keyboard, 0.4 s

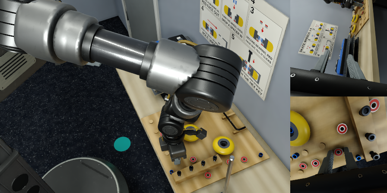R -4 841 468, 0 100 0, 19 0 -98, 28. L -296 722 876, 91 0 -41, 0 100 0, 46. Camera 1605, -10 74 66, 99 13 0

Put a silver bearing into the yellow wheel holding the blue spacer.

R> d1 r5 w1 x28
